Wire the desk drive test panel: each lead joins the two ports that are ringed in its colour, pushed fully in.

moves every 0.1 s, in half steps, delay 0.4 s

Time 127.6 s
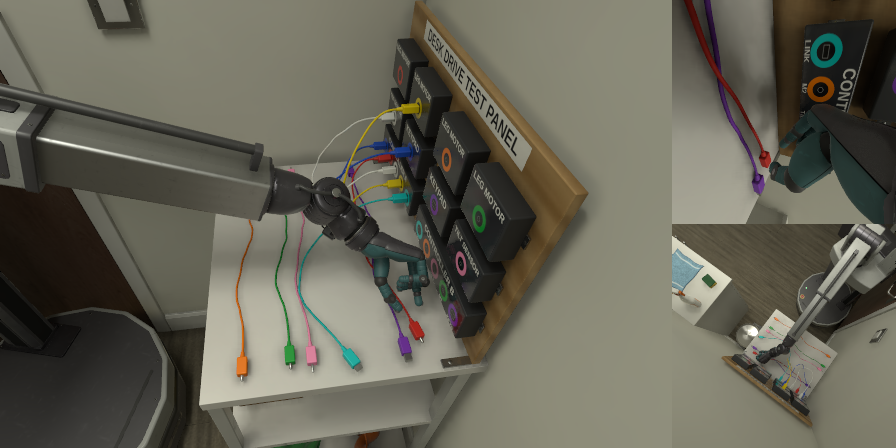C546 R540652346524565428594503533009t515527622i516567623m506536587r492532578l482533570e480605366

R506504483
R508510472499498501500
R511518469
R510522473500498500500
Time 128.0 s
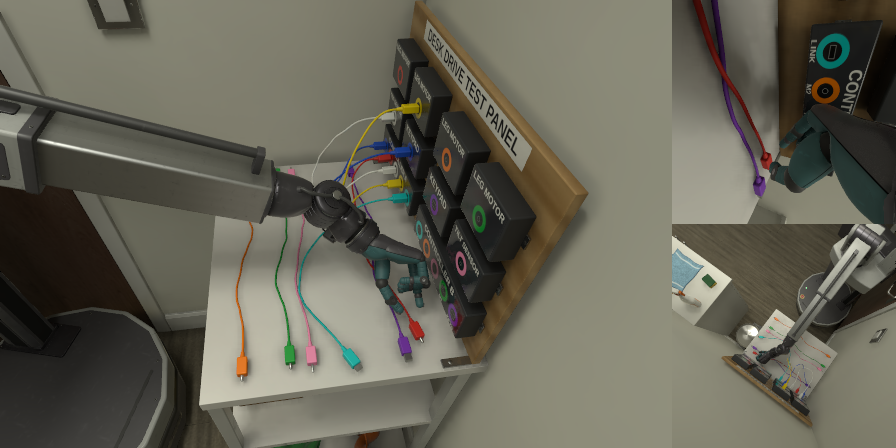C546 R540652346524565428594502533009t515527622i516567623m506536587r492532578l482533570e480607367

R507524482
R504520490
R501512496
hold
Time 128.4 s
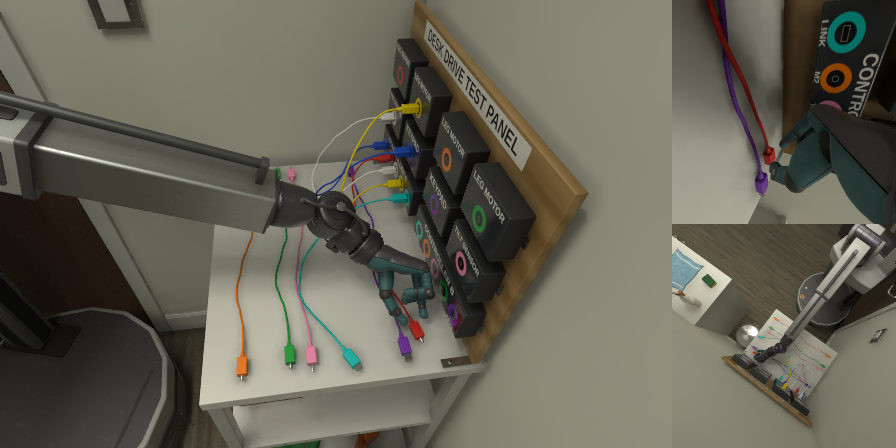C546 R542655341524564427594503534009t515527622i516567623m506536587r492532578l482533570e482608363

hold
Rt500501501i500498500
Rt500504500i500495499
Rt500508500i500495499
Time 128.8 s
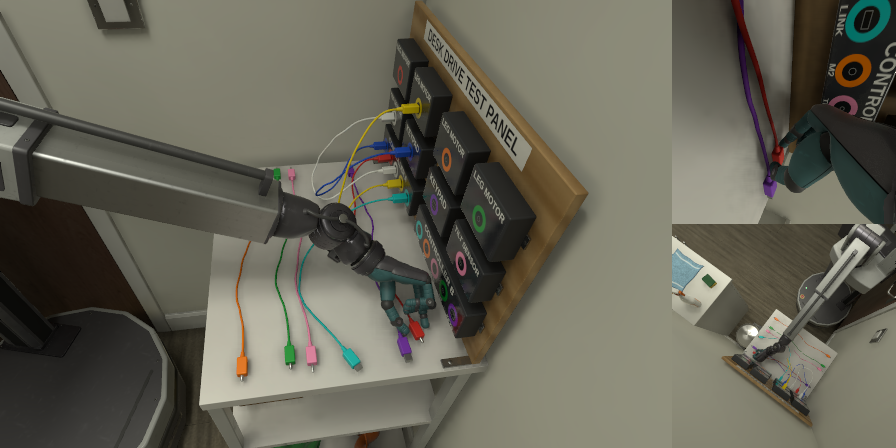C546 R543658339525564428594503535009t515527622i516567623m506536587r492532578l482533570e483612361

Rt500505500
Rt500504500i500497500
Rt500502499i500503500
Rt501507497i501497499m500499497r500499497l501499499
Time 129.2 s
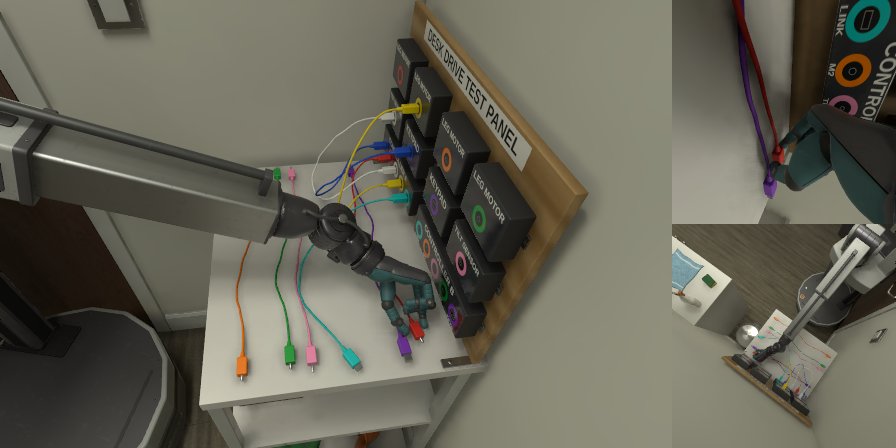C546 R543658339525564428594503535006t515529622i516564622m506536587r492532578l482533570e483612360

Rt501512495i501491498m500498496r500499496l501499496
Rt501511496i502488497m500498496r500499496l502499496
Ri502488497m500498496r500499496l502500496
Rt501510497i502488497m500498496r500499496l502500496
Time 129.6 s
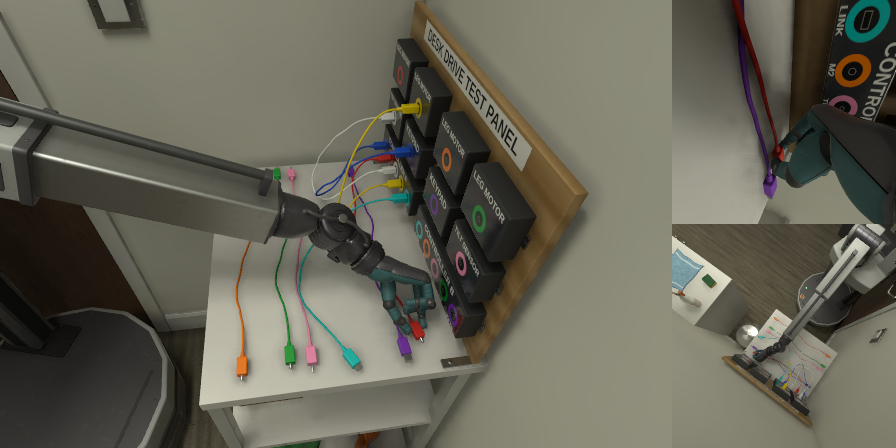C546 R543658339525564428594503535002t515533622i516564622m506536587r492532578l482533570e483612360

Rm501499496r500499496l501499496
Rm501499496r500499496l501499496
R501498499t501511496m500499496r500499496l500499496
R501486499m500499496r500499496
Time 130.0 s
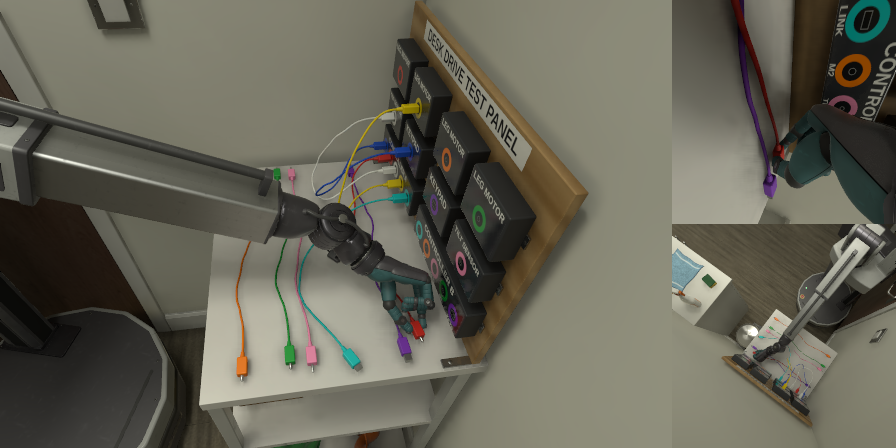C546 R543658339525564428594503535000t515536621i516563622m506534582r492531574l483531566e483612360

R497474500500498500500m500499496r500499496l500500498
R476462510500492500500t502511496m500499496r500500496l500501498
R453456521499486501500
R434446533500480503500m500500497r500500496
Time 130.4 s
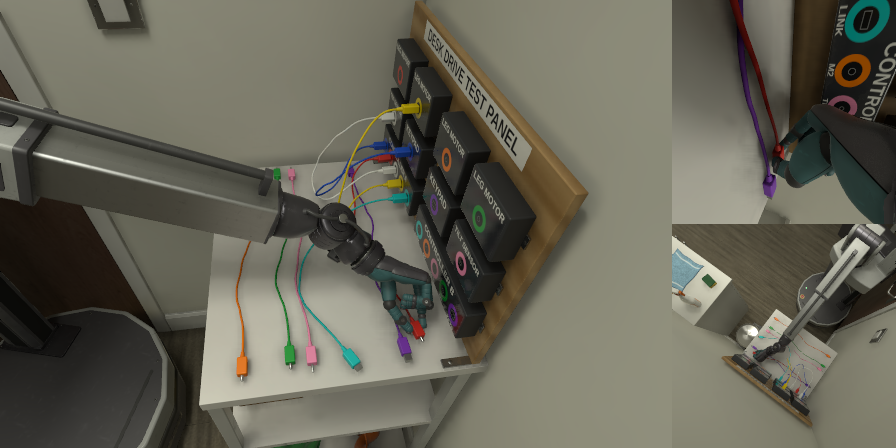C546 R543658339525564428594503535000t515535621i516563622m507532577r492529569l483530560e483612361

R424440537500478503500
R418436540500476503500
R417438544500476503500i501488497m500501498
R417440547500476503500
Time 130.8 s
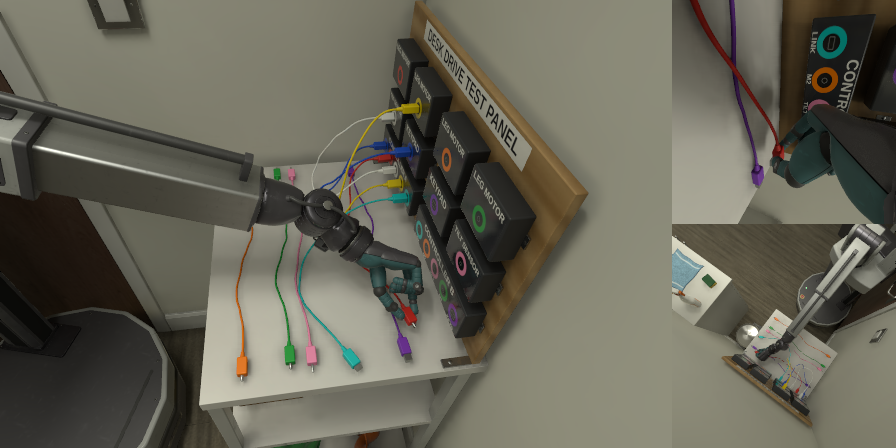C546 R537650342530564429591504541000t515535621i516563622m507532573r492529566l483531557e477605361

R418440548499476501500
R421442551499476501500
R422444555499476504500
R424446559499476504500
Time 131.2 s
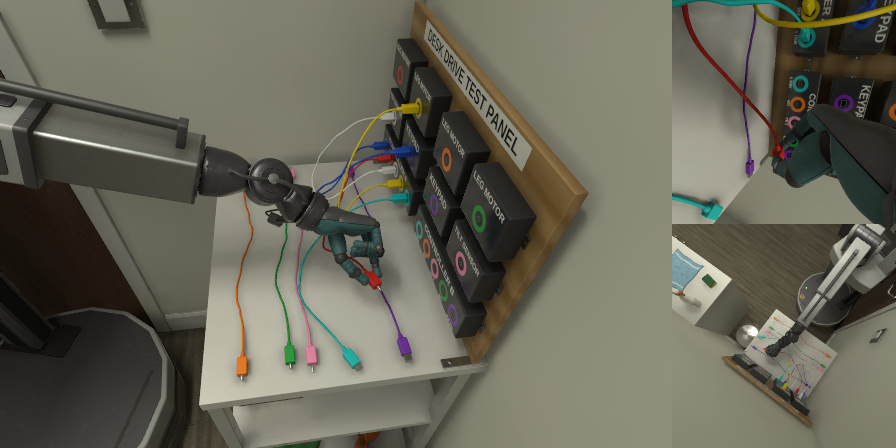C546 R522638351539565434583505555000t515535621i516563622m507532571r492529564l483531557e457593363

R427448562500476503500
R432450571500474503500
R439452578499474504500
R449456585499474504500
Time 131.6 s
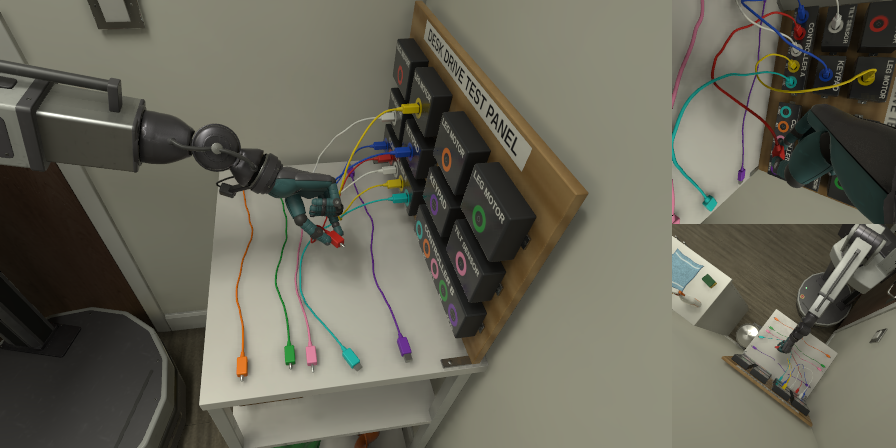C546 R503624364550564442571507570000t515535621i516562622m507533570r492529564l483531557e439581366

R458460591500474503500
R466462596500474503500
R473466600499474504500
R485468603499472504500
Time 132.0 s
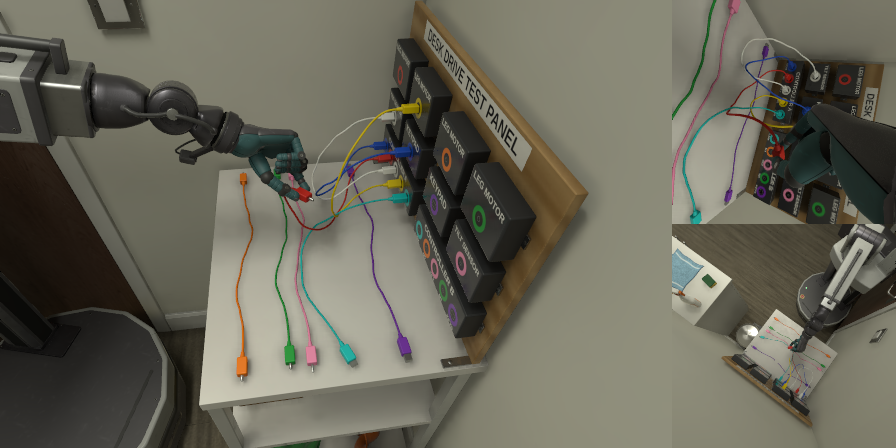C546 R489613380559565452557509582000t515535621i516562622m507533570r492529564l483531557e424571372

R493468603500472503500
R510468603499470501500
R527470598499466501500
R552470586497464503500
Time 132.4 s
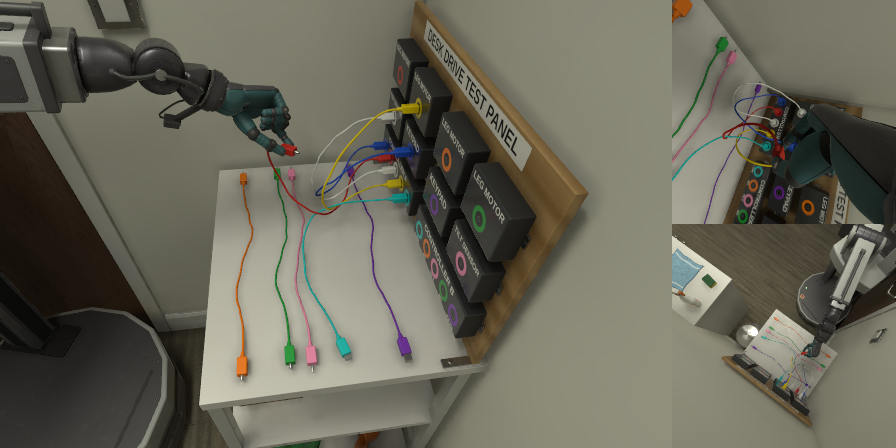C546 R483607398565565461543511590000t515535621i516562622m507533570r492529564l483531557e418564382

R575472572497464503500
R595476555499466501500
R605482539500468500500
R609482527499470499500
